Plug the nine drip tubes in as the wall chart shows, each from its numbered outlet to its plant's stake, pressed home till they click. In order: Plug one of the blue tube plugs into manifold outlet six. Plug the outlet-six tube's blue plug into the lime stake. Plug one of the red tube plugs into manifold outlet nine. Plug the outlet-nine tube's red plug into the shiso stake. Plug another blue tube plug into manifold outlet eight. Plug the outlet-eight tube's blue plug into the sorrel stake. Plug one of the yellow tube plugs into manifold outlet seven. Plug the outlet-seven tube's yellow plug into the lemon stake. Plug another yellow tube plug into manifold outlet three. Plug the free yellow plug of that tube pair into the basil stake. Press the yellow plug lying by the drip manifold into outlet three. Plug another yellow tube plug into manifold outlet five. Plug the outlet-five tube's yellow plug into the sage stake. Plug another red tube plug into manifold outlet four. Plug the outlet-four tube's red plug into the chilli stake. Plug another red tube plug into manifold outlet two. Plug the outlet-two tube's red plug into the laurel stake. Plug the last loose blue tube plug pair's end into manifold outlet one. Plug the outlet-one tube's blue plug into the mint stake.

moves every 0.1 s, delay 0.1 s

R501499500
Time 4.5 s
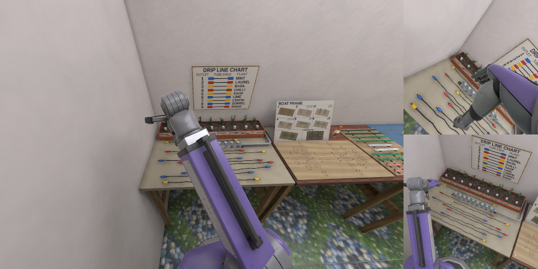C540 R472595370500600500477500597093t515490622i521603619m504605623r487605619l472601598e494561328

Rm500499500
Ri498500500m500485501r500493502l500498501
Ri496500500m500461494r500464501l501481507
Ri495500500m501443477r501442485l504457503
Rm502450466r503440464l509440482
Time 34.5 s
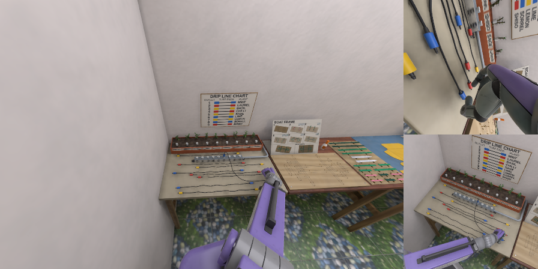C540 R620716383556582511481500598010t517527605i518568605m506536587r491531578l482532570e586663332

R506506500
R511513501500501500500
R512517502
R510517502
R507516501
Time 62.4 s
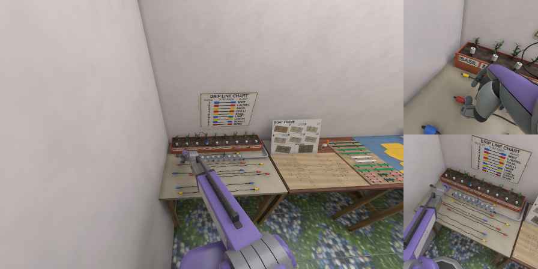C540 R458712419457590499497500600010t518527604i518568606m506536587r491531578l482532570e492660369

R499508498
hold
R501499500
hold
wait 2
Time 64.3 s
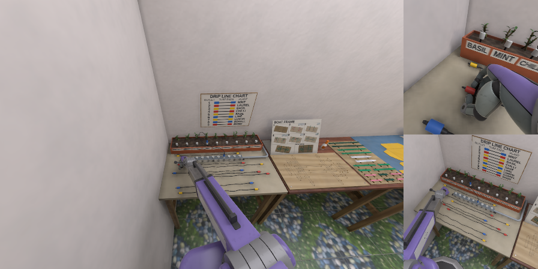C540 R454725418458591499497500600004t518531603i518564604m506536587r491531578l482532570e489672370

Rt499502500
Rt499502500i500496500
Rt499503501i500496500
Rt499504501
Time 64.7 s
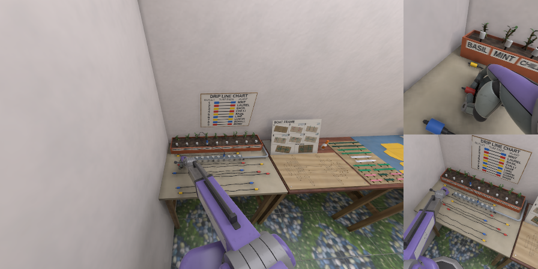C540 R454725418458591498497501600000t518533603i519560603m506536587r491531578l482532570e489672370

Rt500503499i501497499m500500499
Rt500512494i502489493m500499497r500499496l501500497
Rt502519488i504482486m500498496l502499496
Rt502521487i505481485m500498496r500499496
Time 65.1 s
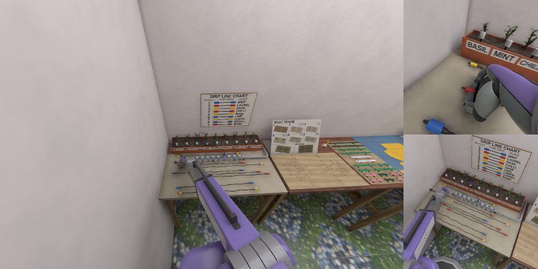C540 R454725418458591498497501600000t519535603i519558603m506535585r491531577l482532569e489672370

Rt502522486i505480485m500498496r500499496l502499496
Ri504481486m500498496r500499496l501499496
Rm500499496r500499496l501499496
Rt501522485m500499496r500499496l501500496
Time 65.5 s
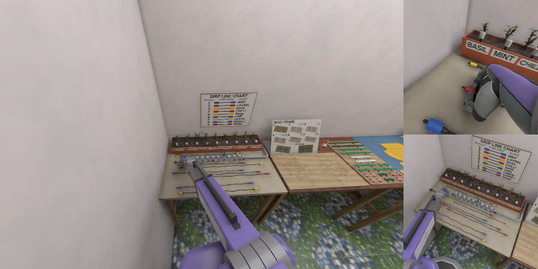C540 R454725418458591498497501600000t519536604i519557602m506533580r491530573l483531563e489672370

Rm500499496r500499496l501500497
R500499501m500499496r500499496l501500497
R501496501m500499496r500499496l500500498
R503492501
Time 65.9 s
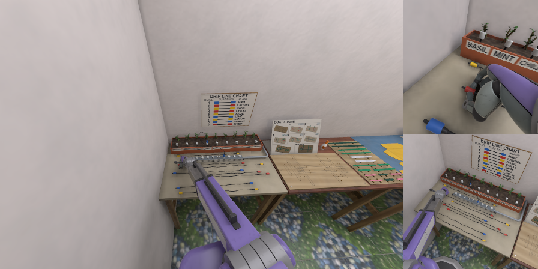C540 R454725418458591498497501600000t518536604i520558603m507532575r492528568l484530559e489671370

R506487501t503520484i504482487m500500497r500500496l500501499
R509484501500500499500t503516488i503485491m501500497r500500496l500501498
R512481501500500496500t502512491i502490494m501500496r500500496l500500498
R517478502500499493500t501510492i502491495
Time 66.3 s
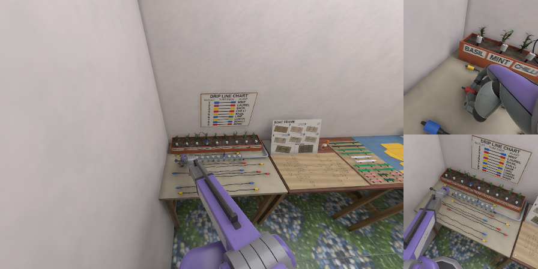C540 R457720418459591498497501600000t518536605i519558603m507532571r492528565l483531556e490668369

R523474502501499490500m500501499r500501498l501500500
R530470504501499486500l501500501
R538466505500500483500t501511492i502488493
R545463506500500481500t501513491i502486492
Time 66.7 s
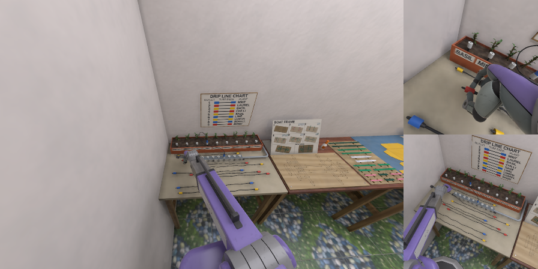C540 R468709420476597498496501600000t518536604i519559604m507532570r492529563l483531555e494654370

R549464506500499480500t501516489i503484490
R550467506500499479500t501518487i504483488
R552469507500499479500t502520485i504481486
R553471507500499479500t502522483i504479484
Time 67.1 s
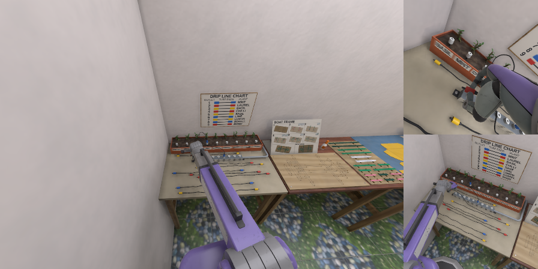C540 R488696422502600498495502600000t518536604i519558604m507532570r492529564l483531555e500641372

R554474507500499479500t503522483
R555477507501499479500
R556480507501499479500
R558482508500499478500
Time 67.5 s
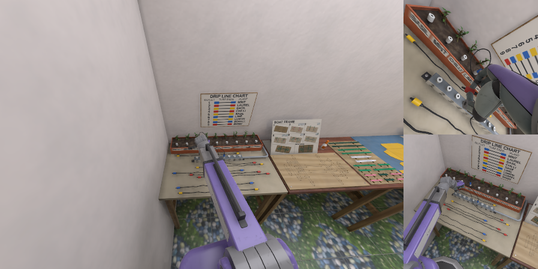C540 R507688424525597499495503600000t519536604i519558603m507532570r492529564l483531555e505636373

R558485508500499478500
R558488507500499479500
R559491507501499479500
R560493507501499479500
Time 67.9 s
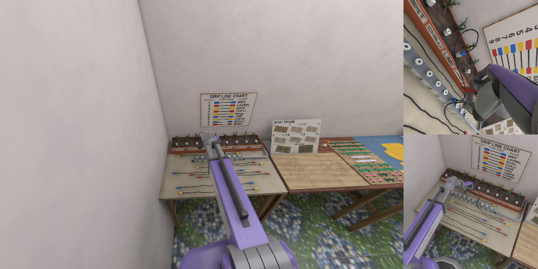C540 R530682427550586499494504600000t519537604i519558604m507532570r492529564l483531555e513633375

R560496508500499479500
R560500507500499479500
R561503508500499478500
R560507507501499478500t502522482i504480485
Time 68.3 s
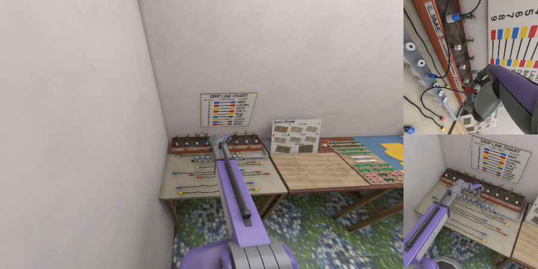C540 R554681430571570500495506600000t519537604i519558604m507532570r492529564l483531555e523637378

R560512507501499478500
R552522506501499480500
R539537505500499483500
R524546503500499487500
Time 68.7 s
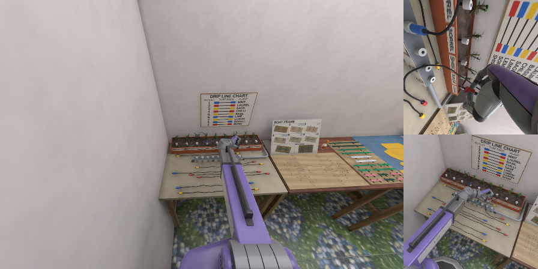C540 R576686433588548501496506600000t518537604i519558604m507532570r492529564l483531555e534648380

R511545501
R504537500
R501529499t502520483i504482487
R500519499t502518485i503484489
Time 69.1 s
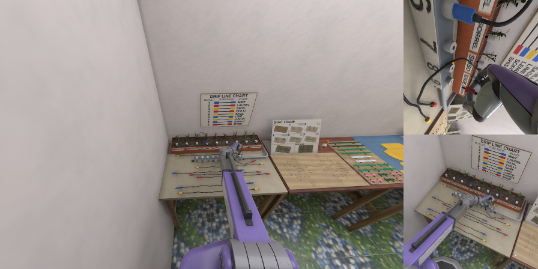C540 R580701433591540501495507600000t518537604i519558604m507532570r492529564l483531555e537666382

R500510499t501514489i502487493m500500499
Rt501510492i502491496
Ri501490495
hold
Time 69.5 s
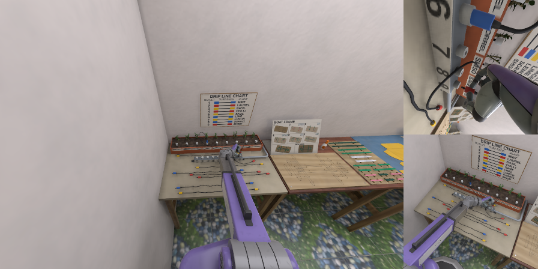C540 R580705433591541501495507600000t519537604i520559605m507532569r492529564l483531555e537671382

Rt500510492i501489493
hold
hold
hold
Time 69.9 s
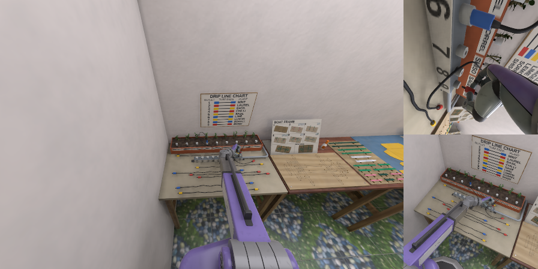C540 R580705433591541501495507600000t519537604i519559605m507532569r492529564l483531555e537670382

hold
hold
hold
hold
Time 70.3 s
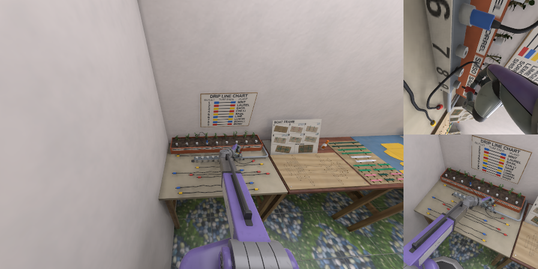C540 R580705433591541501495507600000t519537604i519559605m507532569r492529564l483531555e537670382

hold
hold
hold
R500500498501500498500
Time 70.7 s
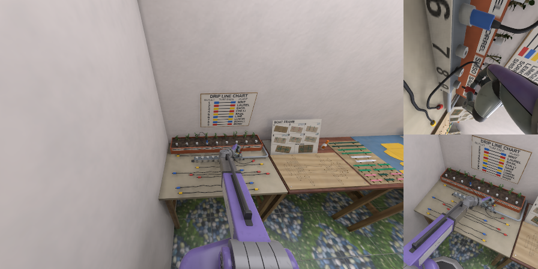C540 R580705433591541501495507600000t519537604i519559605m507532569r492529564l483531555e537670382

R499501498502500497500
R499503498
R499505499500500499500
R500506499
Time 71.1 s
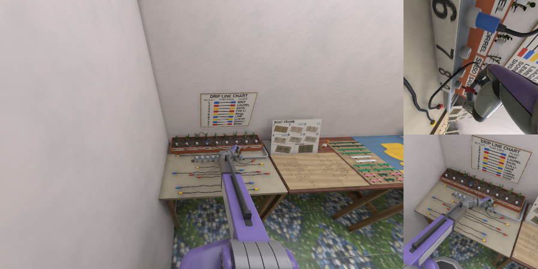C540 R580706433592538502496506600000t519537604i519559605m507532569r492529564l483531555e536672381

R501506499
R502506500
R502508500t501512492i503487492m500500501l501500502
R502508500t501514491i503484490
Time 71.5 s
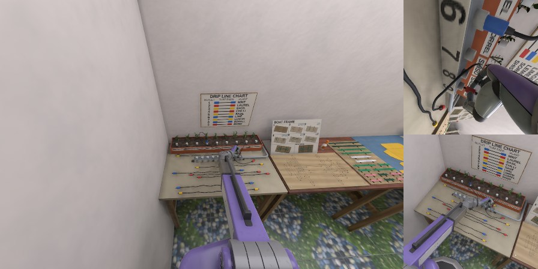C540 R580708433593538502496506600000t518537603i519559605m507532569r492529564l483531555e536674381

R502509499t502516489i504483488
R502509499t503518487i504481486l500500501
R502510499t505520485i505479484
Rt505521484i505479484
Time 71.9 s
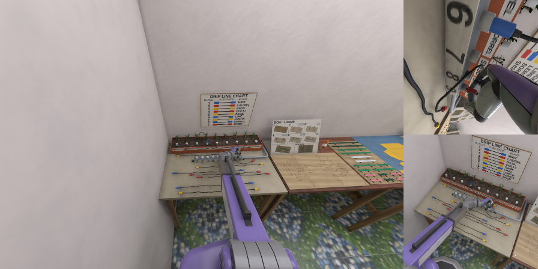C540 R580710433592538502495506600000t516537603i519559604m507532570r492529564l483531556e536676382

hold
Rt505521485i505479483
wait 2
R502502500
R502498500t504516490i504483488r500500499
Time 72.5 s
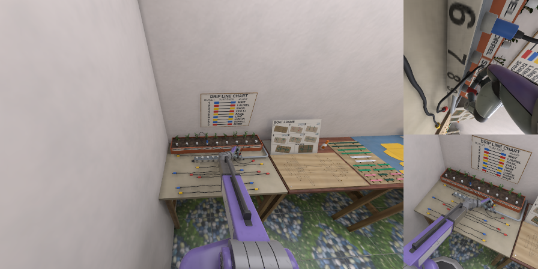C540 R580711433592538502496506600000t516537603i519558603m507532570r492529564l483531556e536676382

Rt501506497i501494497
Rt499500499i500501500r499500500l500500499
Rt499499499i500501500r499500500l500500499
Rr500500499l500500501
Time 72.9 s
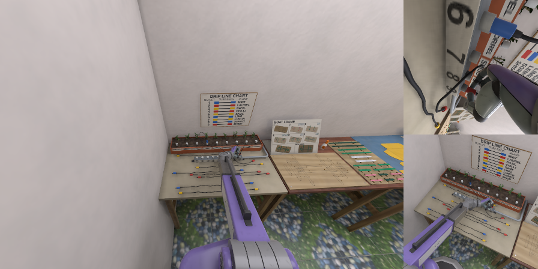C540 R580710433592538502495506600000t517536604i519560604m507532570r492529564l483531556e536676381

R502499500t499499500i500501500r501500500l500500501
Rt499497501i499502500
Rt499493500i499507501m500501505r500500503l500500502
Rt499489500i498509501m499502509r499499506l500500508
Rt501493500i499506501m499502509r499501509l500501510
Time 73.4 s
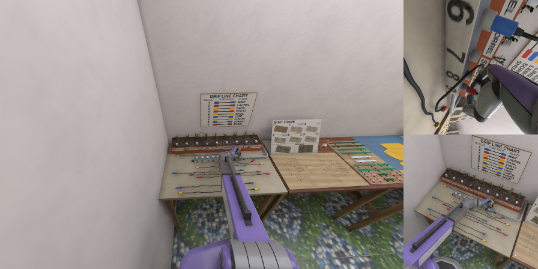C540 R580710433592538502496506600004t516530604i518565605m507533573r492529566l482531557e536676381

Rt502497500m499503509r500501504l500501509
Rt502501500m500501503r500503506
Rm500501503r499502504
Rm500501503r499501503l500501502
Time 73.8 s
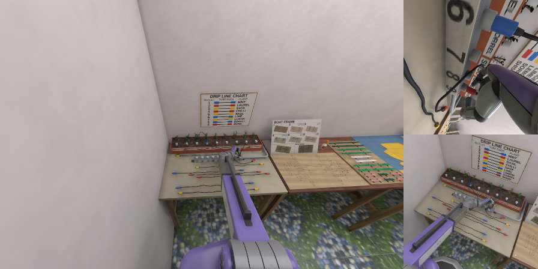C540 R580710433592538502496506600012t517526604i517570605m507535582r492530574l482531567e536676381

Rr500500502l500501502
Rm500501503r500500502l500501502
hold
Rm500500502l500500501
R497494499
R492485499500499501500l501500501
